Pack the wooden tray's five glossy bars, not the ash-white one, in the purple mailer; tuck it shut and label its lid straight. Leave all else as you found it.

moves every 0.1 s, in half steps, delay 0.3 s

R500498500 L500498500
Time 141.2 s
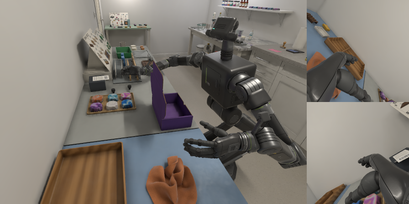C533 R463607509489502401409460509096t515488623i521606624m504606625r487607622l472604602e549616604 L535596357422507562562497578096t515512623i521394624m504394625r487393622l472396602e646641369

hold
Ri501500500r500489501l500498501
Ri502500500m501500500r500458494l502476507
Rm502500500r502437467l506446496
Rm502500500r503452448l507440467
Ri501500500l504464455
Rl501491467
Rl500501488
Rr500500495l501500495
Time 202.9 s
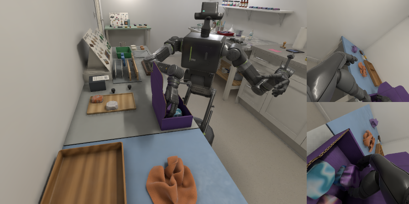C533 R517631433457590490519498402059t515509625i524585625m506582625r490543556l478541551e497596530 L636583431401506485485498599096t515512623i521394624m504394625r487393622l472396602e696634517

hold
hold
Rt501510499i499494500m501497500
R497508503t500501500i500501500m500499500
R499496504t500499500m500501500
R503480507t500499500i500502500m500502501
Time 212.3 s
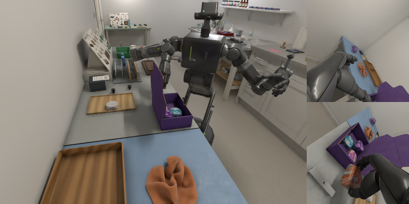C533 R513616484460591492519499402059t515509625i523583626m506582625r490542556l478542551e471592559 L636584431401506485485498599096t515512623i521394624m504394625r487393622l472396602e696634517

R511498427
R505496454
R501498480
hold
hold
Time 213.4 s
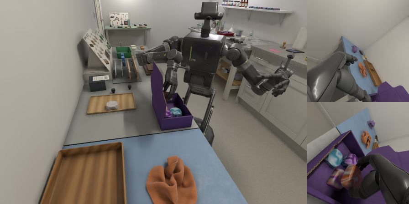C533 R518617458458590490519498402059t515509625i523583626m506582625r490542556l478542551e482591543 L636584430401506485485498599096t515512623i521394624m504394625r487393622l472396602e696634517

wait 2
R494508501
R486522497
R477544493500500502500
R475556492
R481560493
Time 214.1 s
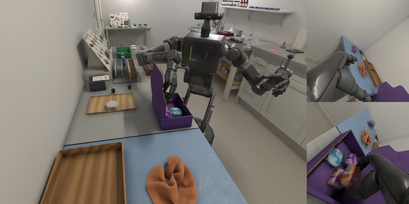C533 R517619457458590490520498402059t515509625i523583626m506582625r490542556l478542551e482592543 L636584430401506485485498599096t515512623i521394624m504394625r487393622l472396602e696634517

R488552497
R494536501t502522498m499490498r500501500
R497518503
hold
R500502502
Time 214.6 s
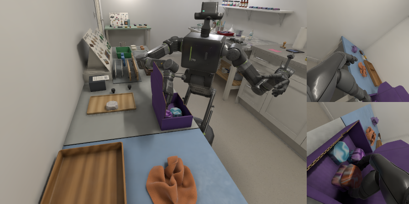C533 R513632455457590490520499402059t515509625i523583626m506582625r490543556l478542551e481599546 L636584430401506485485498599096t515512623i521394624m504394625r487393622l472396602e696634517

R500502502
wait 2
Rt501511499i500494499m500495499
R500496502t501500500i500499500m500499500
R501486502t500499500i500501500m500501500
R505470505t500499500i500502500m500502500
R514442510t500499500i500502500m500503500e498468489
R525422516t500497500i500504500m500506500r500499501l500499501e502458484
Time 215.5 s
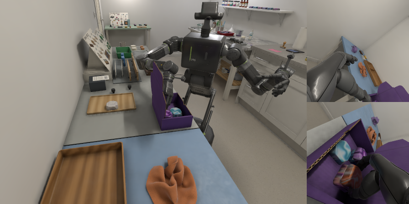C533 R513632455457590490520499402061t515507624i523584626m506582625r490543556l478542551e481599546 L636584431401506485485498599096t515512623i521394624m504394625r487393622l472396602e696634517

R539410526t500494500i500507500m500509500r500500503e505454481
R549412534r500499504l501498505e509456480
R555418544r500497504l501499504
R554426548r500498505l501498504
R544446541m501500500r500500504l501499503
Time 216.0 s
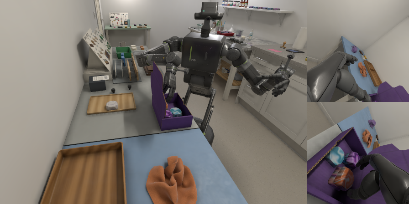C533 R519617459457590490520498402073t515502625i523591626m506591625r490543558l478540552e482590543 L636583430401506485485498599096t515512623i521394624m504394625r487393622l472396602e696634517

R528464527r500501503
R513482513r500500502l500500502
Rr500500502
Rl500501501
Rr500500501
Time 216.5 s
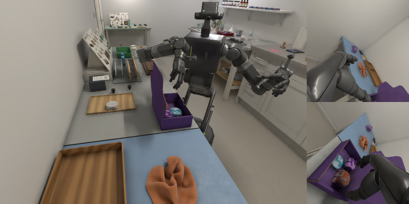C533 R530603468457590490520498402077t515500624i523592626m507593625r490541564l479538558e484584539 L636584431401506485485498599096t515512623i521394624m504394625r487393622l472396602e696634517

hold
B500502498
B501509491
B501519481
B502530470
B503538462
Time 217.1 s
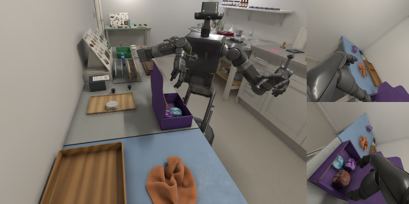C533 R530603468457590490519498402077t515500624i523592626m507593625r490541566l479539559e485584539 L635583430401507486486498599096t515512623i521394624m504394625r487393622l472396602e697634516

B504546454
B504552448
B505557443
B506559440
B506560440
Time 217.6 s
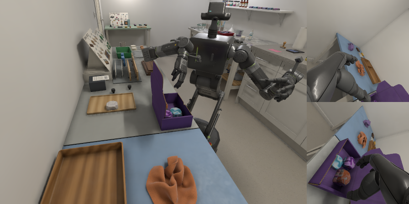C533 R532602467456590496506498400077t515500624i523592626m507593625r490541566l479539559e498584544 L631583415400506499499498600096t515512623i521394624m504394625r487393622l472396602e704634489

B506560439
B505557442
B505553447
B504547453
B503540460
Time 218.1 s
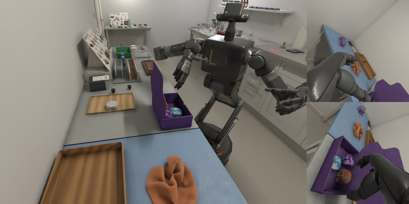C533 R534602464456590506483498401077t515500624i523592626m507593625r490541566l479539559e519584548 L620584392403506522522498598096t515512623i521394624m504394625r487393622l472396602e707634448

B502532468
B502521478
B501511488
hold
hold
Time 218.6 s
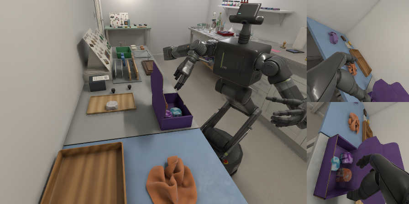C533 R536603462458590513469499405077t515500624i523592626m507593625r490541566l479539559e532584548 L609584378407506536536497593096t515512623i521394624m504394625r487393622l472396602e704634422

hold
hold
hold
hold
hold
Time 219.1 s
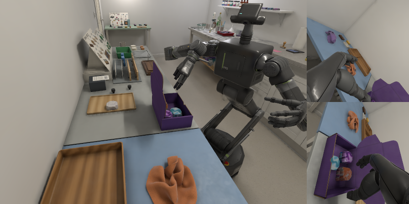C533 R535603463458590513467498405077t515500624i523592626m507593625r490541566l479539559e532584547 L608583377407507537537498593096t515512623i521394624m504394625r487393622l472396602e704634421

hold
R495496511494504499500t500505500i500495500m500494500 L490494508494502499500t500495501i500505501m500506500r500506500l500504502
R489494520488508497500t500511500i500490500m500489500 L478492515487504495500t500489501i500511501m500511500r500511500l500508504
R477490536478514497500t500508500i501495500m500493500 L457486527478508491500t500488501i500512501m500512500r500512500l500507504
R470486550470518495500t500506500i500498500r500500499 L440482537468512486500t500488500i500512500m500512500r500512500l500505502
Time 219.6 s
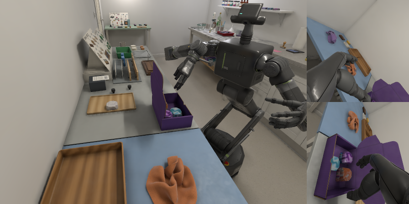C533 R535603463458590513467498406077t515501624i523592626m507593625r490541566l479539559e532584548 L608584377407507537537498593096t515512623i521395624m504394625r487393622l472396602e704634421

R463484561465522494500t499500500i500498500m500498500r500499500 L430478543462516485500t500488500i500511500m500512500r500512500l501506503
R462482565461522493500t499500500i500499500m500499500 L425478546461516484500t500488500i500511500m500512500r500512500l501508503
R462484565460524495500t500508500i500496500m500495500r500500499l500500499 L423478546459516484500t500488500i500511500m500512500r500512500l500512502
R462484563460524495500t500501500i500498500m500498500r500501500l500500501 L423480547459516484500t500489500i500512500m500512500r500512500l500514501
R462484563462524495500t500503500i500498500m500497500l500500501 L425480546459516484500t500491500i500512500m500512500r500512500l500511500
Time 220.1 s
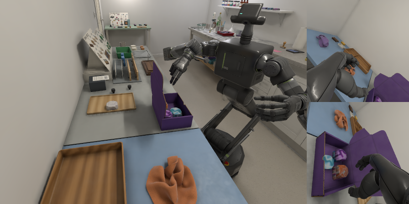C533 R529600472463593498454479414058t515510625i523584626m507583625r490540566l479539559e531590565 L595581385413525543547515587063t515492624i521415626m504414625r488414622l472407608e701624410

R461484561462522495500t500499500i500499500m500501500r500500501e520518587 L428480545461514484500t500491500i500511500m500511500r500511500l500511500
R451482560467520498500 L428480543461514484500t500491500i500506500m500505500r500505500l500511500e430450457
R441480556473518502500m500501500 L428480545462514485500t500498499i500504499r500504500e401482468
R429476549478514507500 L424480550461516484500t500501500i500502500m500501500r500501500l500501500
R421476539485510511500 L422478549459516484500t500498500i500502500r500501500l500501500
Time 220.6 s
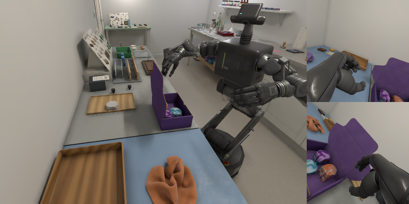C533 R519596486464590474437456436052t515513625i523581626m507581625r490540566l478539560e535596587 L576578395424552540561535571029t515476625i521433626m504433625r488432622l472427610e692605396

R422484518489506510500 L422478551459516484500t501484496i500508498m500504498
R431494496494504507500 L422480549459514484500t500499500i500499500m500501500
R442504478 L422480549459516484500t500502501
R448506467 L424480550459516484500i500496501
R458506468500500502500 L426480550459516484500
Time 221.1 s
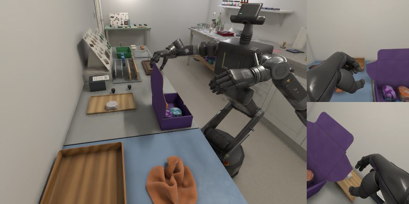C533 R499591494456583465435444450053t515513625i523581626m507581625r490540566l478539560e538597596 L556574407440575526577546545013t516466623i521439624m504436624r488434622l472433609e662601392

R469504474 L426480552459516484500
R483502486 L425478554462514485500
R493498496 L425476556467510484500
R500498500 L424470562478502480500
L424464568489494479500
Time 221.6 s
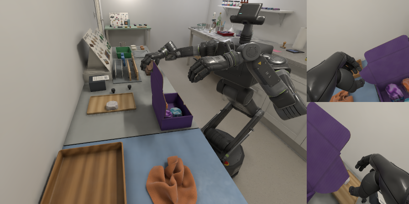C533 R489593487455582465435443450053t515513625i523581626m507581625r490540566l478539560e536599589 L537570418454589505588544517021t515472625i521435625m504435625r488434622l472433609e635590396

L423466564496490481500
L423474554500490484500
L428486534500492490500
L432496517501496496500
L448504504
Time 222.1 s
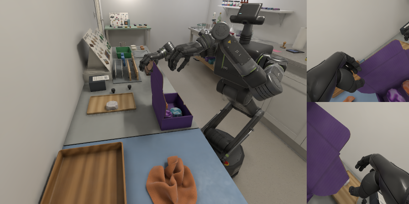C533 R489593487455582465435443450053t515513625i523581626m507581625r490540566l478539560e536599589 L518564433471595495594530516021t515472625i521435625m504435625r488434622l472433609e612573412

L466506498
L482502498
hold
hold
hold
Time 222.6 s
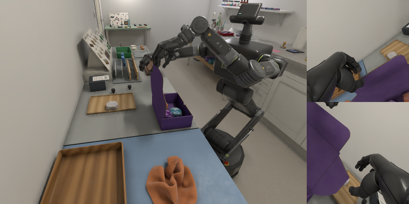C533 R489594487455582465435443450053t515513625i523581626m507581625r490540566l478539560e536599589 L506564435473596494595527517021t515472625i521435625m504435625r488434622l472433609e604568421

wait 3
R505496497 L507496497
L507494497
hold
hold
R502498499
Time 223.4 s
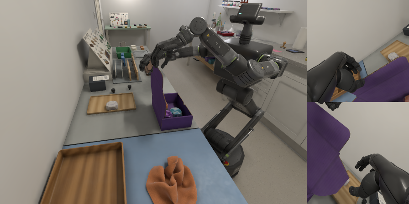C533 R489593487455582465435443450053t515513625i523581626m507581625r490540566l478539560e536599588 L506564435473596494594528518021t515472625i521435625m504435625r488434622l472433609e604568421

hold
L502500499
L502504499
L502512499
L502520499
L502526499
L502528499
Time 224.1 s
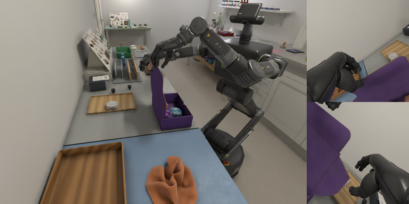C533 R489593487455582465435443450053t515513625i523581626m507581625r490540566l478539560e536599588 L506565435473596495594528517021t515472625i521435625m504435625r488434622l472433609e604569421

L504524501e504512493
L504520499
L504512499
hold
hold
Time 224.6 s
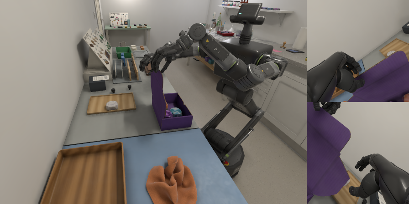C533 R489593487455582465435443450053t515513625i523581626m507581625r490540566l478539560e536599588 L505571435473596494594528518021t515472625i521435625m504435625r488434622l472433609e605573419

hold
hold
Le503484495
Le509474490
L502498499500498500500t500496500i500503500m500503500r500503500l500504500e511472490
Re500494502 L503500497t500494500i500505500m500505500r500505500l500506500
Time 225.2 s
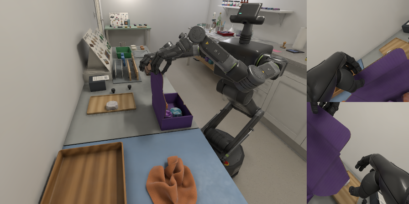C533 R489593487455582465435443450053t515513625i523581626m507581625r490540566l478539560e536599588 L505573435473596495594528517021t515472625i521435625m504435625r488434622l472433609e606573419

L505506497502498499500t500494500i500505500m500505500r500505500l500506500
L505506497t500495500i500505500m500505500r500505500l500506500
Lt500495500i500505500m500505500r500505500l500506500
L502502499t500495500i500506500m500505500r500505500l500506500
L502502500500500502500t500497500i500506500m500506500r500505500l501505500
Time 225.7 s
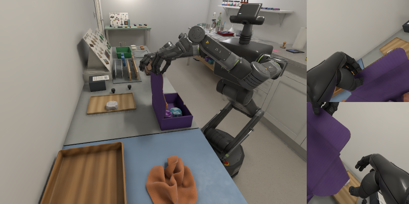C533 R489593487455582465435443450053t515513625i523581626m507581625r490540566l478539560e536599589 L506573435473596495594527519010t515466625i521440626m504440625r488439622l472439610e607570417

L506502501499500506500t500500499i500505500m500506500r500506500l501501499
L510502500497500512500t501486495i500506497m500502498r500506500l501503499e510528486
L515504499496500524500t503473489i499512494m500504497
L520506501494498534500t505464482i498516491m501506495r501506497
L524506502493498539500r501508496l502504499
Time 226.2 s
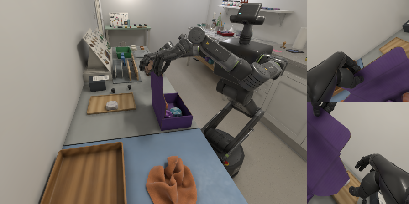C533 R489593487455582465435443450053t515513625i523581626m507581625r490540566l478539560e536599589 L506574435471596494594529518001t515464625i521448626m504448626r487447622l472444610e608572415

L526508504492500543500t504467483
L524512504494500544500l501505498
L524514504494498544500r502508496
L522518503493498546500
L522520503493498546500
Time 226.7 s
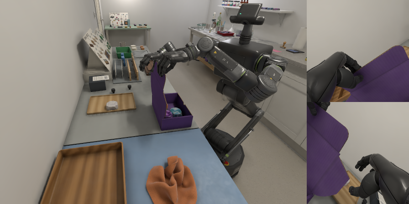C533 R489593487455582465435443450053t515513625i523581626m507581625r490540566l478539560e536599589 L509575435444582489581557515000t516461624i525449625m505448624r486448623l472443610e618586407

L521524505493498546500
L521526505494498544500
L519532505494500544500
L519536505494500544500
L516544504493498546500e537618554
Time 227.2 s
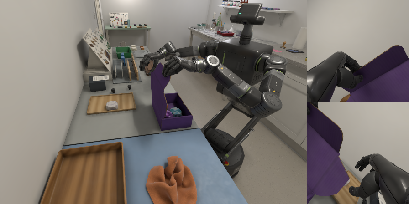C533 R489593487455582465435443450053t515513625i523581626m507581625r490540566l478539560e536599588 L514577436417552483552585510000t516460624i525448625m505447624r487447623l472443610e627606405

L512546503496498544500i495518491m499506497r502509496
L508546502495500540500
L504544501496500534500
L500540498496498526500t505469484i499517491r502509495l502501500
L499534498498498518500
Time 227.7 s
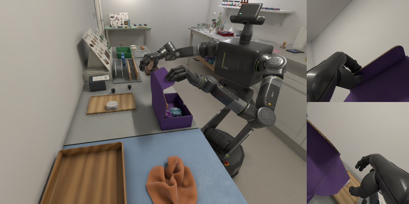C533 R489593487455582465435443450053t515513625i523581626m507581625r490540566l478539560e536599588 L518584437403518481518598503000t515460624i520448625m504447624r487448622l472447609e635632418

L500524498500500510500e504524534
L500514500r500506497l499500500
hold
hold
R499498494 L500506500t503477490i497513495m501504499r501505498
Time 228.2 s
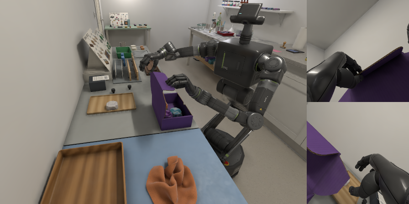C533 R489593487455582465435443450053t515513625i523581626m507581625r490540566l478539560e536599588 L518589437402503480503600500000t516460624i523448625m503447624r488448621l473448609e636643431

R495500488 L502504500t501493498i499504499m500501500r501502499
R488500481 L508502500t500501500i501500500m500499500r500499500
R485500478500498502500 L518500502t500501500i501499500r500499500l501498500
R488500481 L534496506t500501499i501498499m500498499r500498500l500497500
R495498488 L548494507500500498500t500502499i500498499m500498499r500498499l500497500
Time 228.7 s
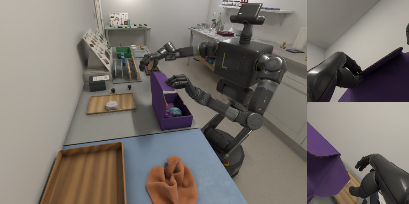C533 R488594485455582465435443450053t515513625i523581626m507581625r490540566l478539560e535599586 L518589437402503480503600500000t515461624i522447625m504447624r487447622l472448609e636643432

R501496494 L554492505502500492500t500506500i500494499m500494500r500495500l500493500
L553490500504500484500t500511501i499487500m500487501r500490499l500488501
L549490491505502472500t500515501i499481500m500482501r501484499l499483501e538442400
L543496483507504463500t500517500i498481500m500481500r501480498l500483501e536410375
L540500477509504453500t500514500i499488500m500488500r501478497l500487500
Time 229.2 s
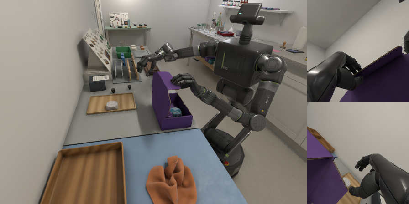C533 R486594482455582464436442449053t515513625i523581626m507581625r490540566l478539560e535599584 L527588438402507481507600502011t515466624i523440625m504440624r487441622l473441609e644644428

L540502479508504448500r500489500l500490499
L540500481508504448500r500499501
L538502480508504448500r499504502
L529502472508506450500
L517500461507510454500r500502500
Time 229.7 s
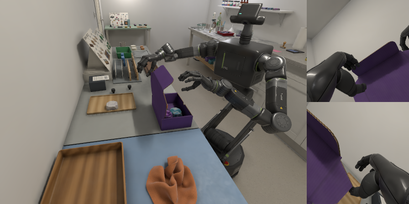C533 R486594482455582464436442449053t515513625i523581626m507581625r490540566l478539560e535599584 L538590434412545485545589507052t515486624i521419625m503419625r488415621l472417609e652620402

L493498441504516464500r500501500
L473496422502524474500
L461494415502526482500
L458494418501524488500
L459494422500522492500
